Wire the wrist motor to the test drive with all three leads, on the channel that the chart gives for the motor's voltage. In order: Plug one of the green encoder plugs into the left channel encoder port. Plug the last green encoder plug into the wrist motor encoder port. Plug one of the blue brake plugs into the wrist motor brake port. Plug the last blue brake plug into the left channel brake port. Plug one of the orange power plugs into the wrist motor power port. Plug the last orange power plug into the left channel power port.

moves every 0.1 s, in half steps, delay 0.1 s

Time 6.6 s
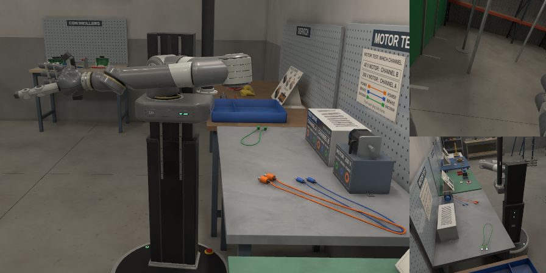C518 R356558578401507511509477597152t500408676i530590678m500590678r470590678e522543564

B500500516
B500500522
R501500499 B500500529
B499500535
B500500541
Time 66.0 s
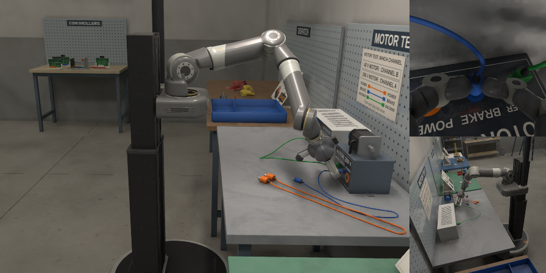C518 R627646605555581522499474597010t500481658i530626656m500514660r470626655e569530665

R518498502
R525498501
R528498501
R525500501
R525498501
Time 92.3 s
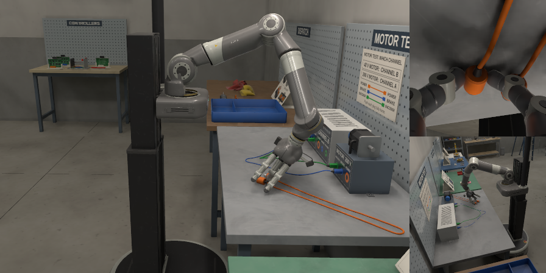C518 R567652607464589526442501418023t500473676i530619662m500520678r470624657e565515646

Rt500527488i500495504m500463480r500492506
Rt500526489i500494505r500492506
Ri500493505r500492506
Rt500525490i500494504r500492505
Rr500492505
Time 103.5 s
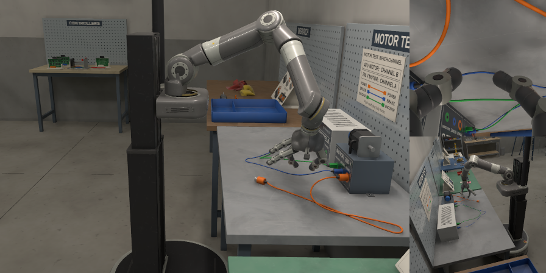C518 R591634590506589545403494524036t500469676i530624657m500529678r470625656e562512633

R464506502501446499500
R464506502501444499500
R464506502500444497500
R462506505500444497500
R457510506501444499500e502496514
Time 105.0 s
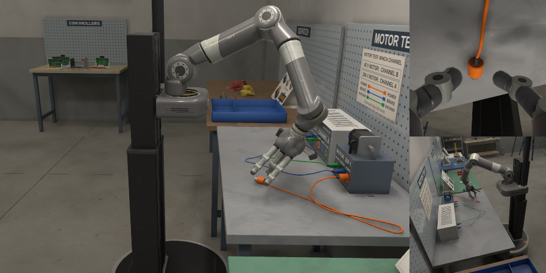C518 R565639592464589527440500420036t500469676i530624657m500529678r470625656e560508636

R485536516500488500500
R479548522500488503500
R476550521499490501500
R476540519500494500500
R481522512
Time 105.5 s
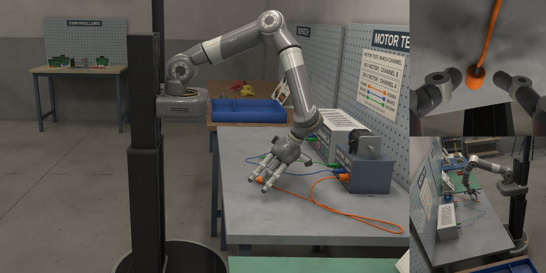C518 R561649596461589524447499415036t500469676i530624657m500529678r470625656e563512638

R485512508
R490506507
R491504505
R494504505
hold
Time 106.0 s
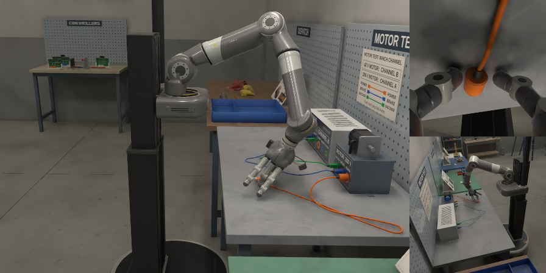C518 R557653598461589524447500415036t500469675i530624657m500529678r470625656e563513638

hold
Rt500503501m500496500
Rt500504501m500495500
Rm500495500
Rt500505500m500495500
Rt500506500m500495500
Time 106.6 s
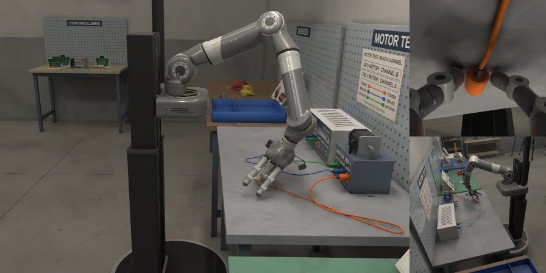C518 R557652599461589524447500415029t500472676i530624657m500525678r470625656e563512638

Rm500495500
Rt500502499m500498499r500500501
Rt500510496i500497503m500484494r500497503
Rt500520492i500494505m500470486r500493506
R499504499t500527488i500493506m500462480r500493506
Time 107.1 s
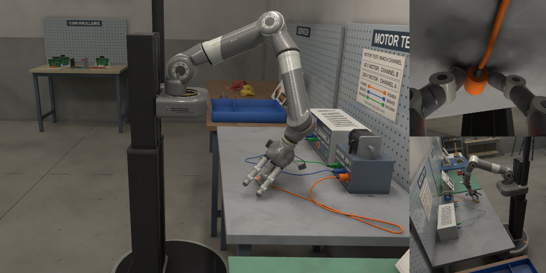C518 R557652599461589525447501415024t500474676i530624657m500521678r470625657e563512638

Ri500492506m500464481r500492506
Rt500526489i500492506m500464481r500492506
Ri500492506m500463481r500492506
Ri500492505r500492505
Ri500492505r500492505
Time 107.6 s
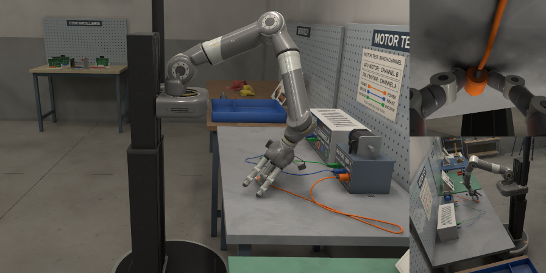C518 R557653599461589524447500415021t500475675i530613666m500520677r470613666e563513638

Ri500507495r500508494
Ri500514489r500514490
Ri500514489r500514490
Ri500512489r500511491
Ri500505495
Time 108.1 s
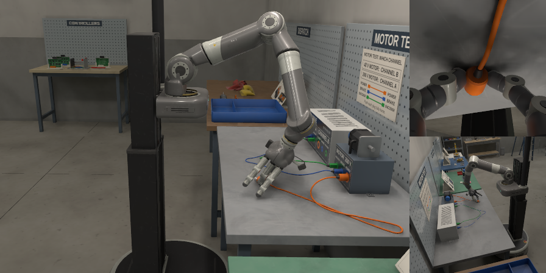C518 R557653599461589524447500415021t500476675i530621660m500520677r470620661e563513638

Ri500502499
Ri500499502
hold
hold
hold
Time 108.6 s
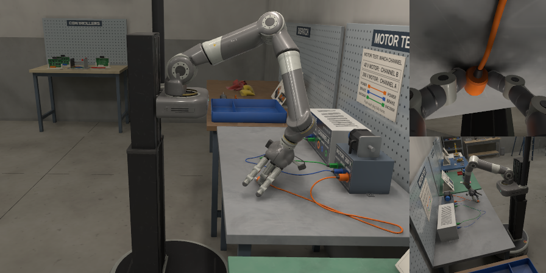C518 R557653599461589524447500415021t500476675i530626656m500520677r470626656e563513638

R501476504
R505448512499506501500
R515438540500522500500
R523444571500536500500
R529458589500544500500
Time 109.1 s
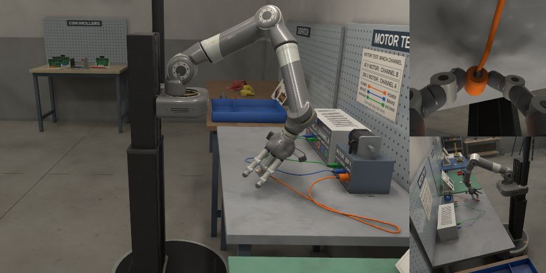C518 R559644603463589527441500419021t500476675i530624658m500520677r470626656e560505642

R533472597500550500500
R535478598501552501500
R533478599503550500500
R533478599501550499500
R532478601501552499500
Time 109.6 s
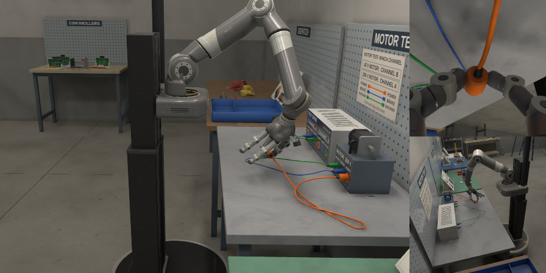C518 R568635630479589540411499455021t500476675i530624658m500520677r470626656e554495655

R532482601501552499500
R534488601500550500500e467480568
R534494601500550500500e468486572
R533500605501552499500
R531504604501552499500
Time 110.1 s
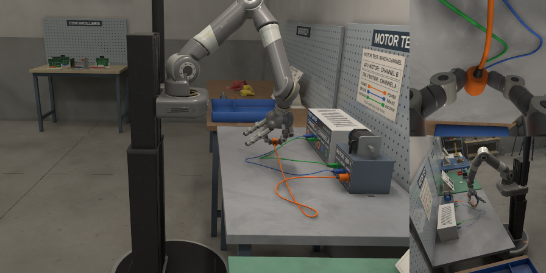C518 R578631658501589545400499503021t500476675i530624658m500520677r470626656e544489673

R531508604501550499500
R534510604499552499500
R533510605499552499500
R531508606500550497500
R533510605499552499500e440514583
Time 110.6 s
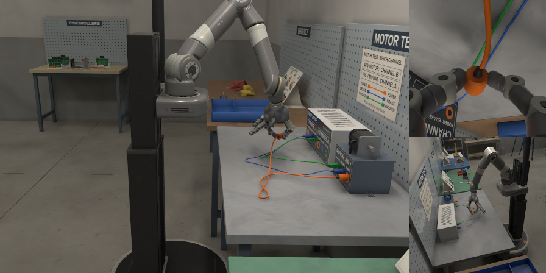C518 R587633687522589539414499551021t500476675i530624658m500520677r470626656e533488694

R536510605499552499500e438518580
R534508607499550499500e441518569
R533508602499550499500e450518556
R532508598500548497500e473512533
R535512590500544497500e508506500
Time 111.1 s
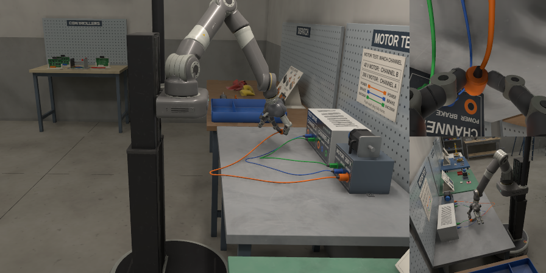C518 R597636715538589524449499586021t500476675i530624658m500520677r470626656e518492713

R538516578499540499500e539506478
R539518567499536499500
R537524550499528499500
R532530533500520500500
R529526514500512500500
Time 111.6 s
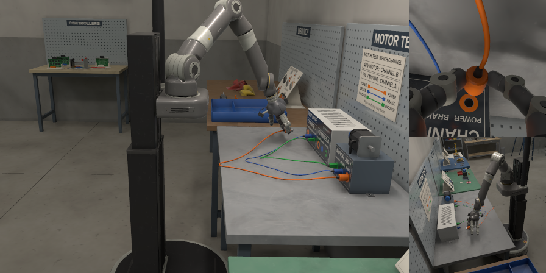C518 R607641735545589507484501599021t500476675i530624658m500520677r470626656e526496712

R523520501501506499500
R513512499501504499500
R506506500
hold
hold
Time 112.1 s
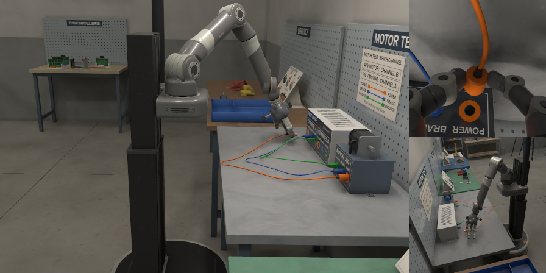C518 R612646737545589504491500600021t500476675i530624658m500520677r470626656e530502714

R500498500
hold
hold
R503498500
R521492500e512502489
R541488501e527504479
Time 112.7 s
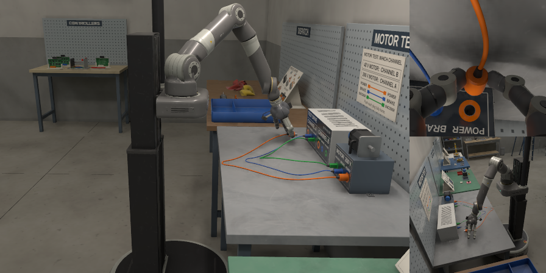C518 R612646737545589504491500600021t500476675i530624658m500520677r470626656e530502714

R545488499
R537490499
R527494500
R523498501501498499500
R518500500
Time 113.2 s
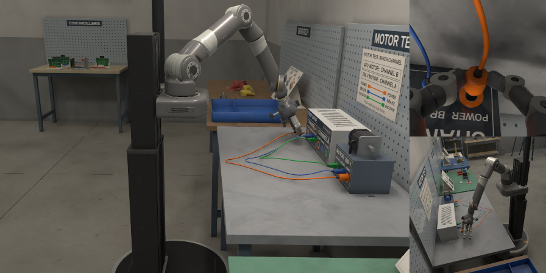C518 R622644737545589504491500600021t500476675i530624658m500520677r470626656e537503708

R514500501
R511498498
R511498498
R510498499
R510500499
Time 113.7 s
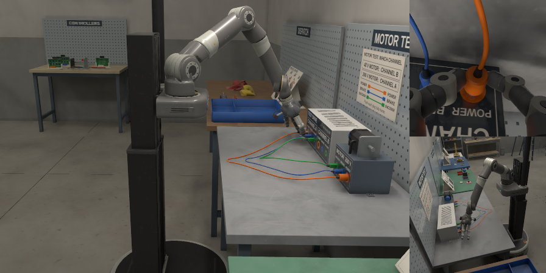C518 R626643737546589504490500600021t500476675i530624658m500520677r470626656e540505706

hold
R506498500
hold
hold
R513498499
R520498498
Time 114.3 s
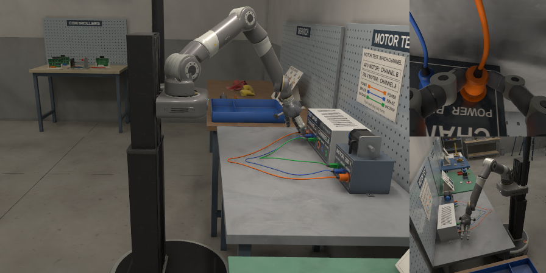C518 R627644737545589504490500600021t500476675i530624658m500520677r470626656e541505705

R526498498
R528498499
R530498500
R530500500
hold
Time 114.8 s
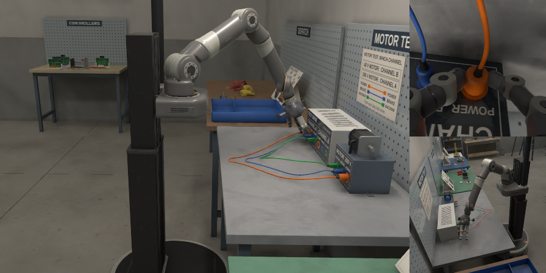C518 R630644737545589504490500600020t500476675i530624658m500520677r470626656e543507703

hold
R508498500
R497498500
R497498500
hold
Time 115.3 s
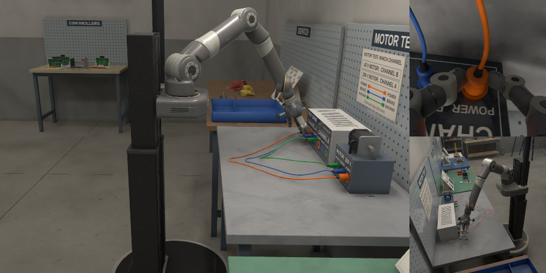C518 R629644737546589505490500600020t500476675i530624658m500520677r470626656e542506704

R499498501
hold
Rt500519493m500471487
Rt500507498i500501499m500490497
Rt500499500i500501500m500501500
Rt500498500i500501500m500502500
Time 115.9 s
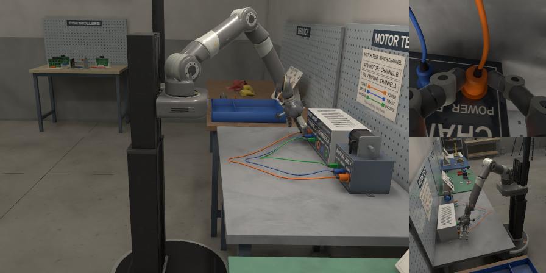C518 R629644737546589505490500600022t500475675i530623658m500520678r470626656e542506704

Rt500498500m500503500
hold
Rt500499499i500501499
R499500499
hold
R500498497
hold
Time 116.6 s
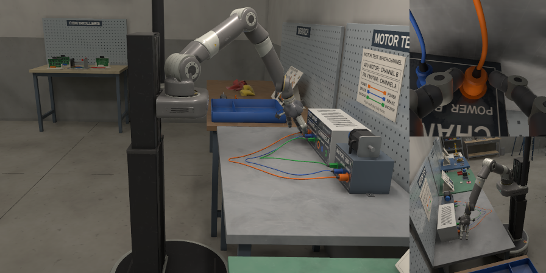C518 R629644737546589505490500600029t500471675i530620661m500523678r470626656e542506704

R499498499m500502500
R497498500t500501501i500504497m500503500r500499501
R497498500t500500501
Rm500502500
Ri500502498
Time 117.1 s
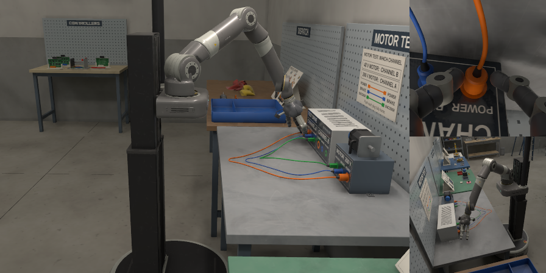C518 R628643737546589505490500600031t500472675i530623659m500526678r470626656e541505704

hold
R500496500t500495500m500505500
R492476500t500487500m500513500
R480452499t500487500m500513500
R460436501499500501500
R443432503t500495500
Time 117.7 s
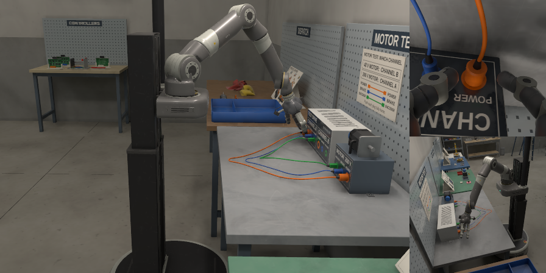C518 R627638737546589505490500600051t500462676i530625657m500537678r470625656e539501703

R430434504500500503500
R426438502500502506500
R425440500
R426442502498500504500
R436452501
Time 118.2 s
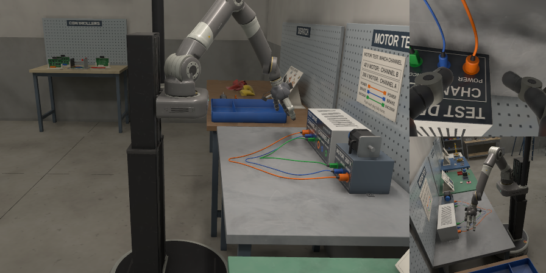C518 R608620737544590505491499600059t500458676i530625657m500540678r470625656e524483697

R453464499
R470478500
R482488500
R490494501500500503500
hold
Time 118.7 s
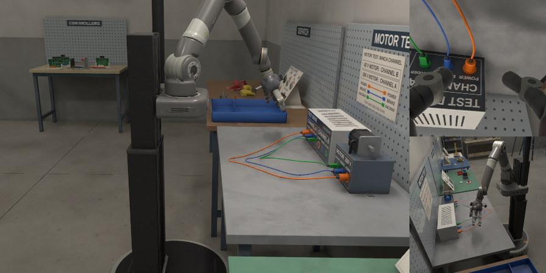C518 R597611737543590504490500600059t500458676i530625657m500541678r470625656e515475693

hold
hold
hold
R500500500
hold
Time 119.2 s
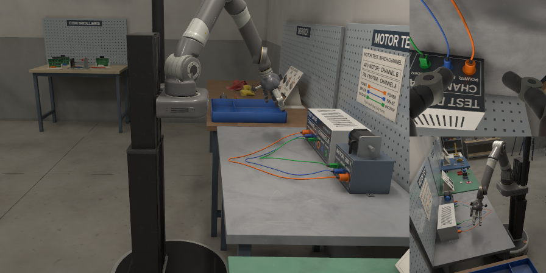C518 R596611738542591504490500600059t500458676i530625657m500541678r470625656e515475692

hold
hold
hold
hold
hold
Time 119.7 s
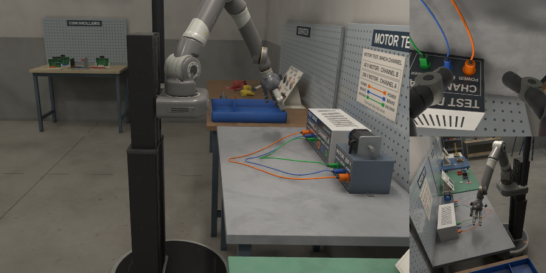C518 R596611738542591504490500600059t500458676i530625657m500541678r470625656e515475692

done
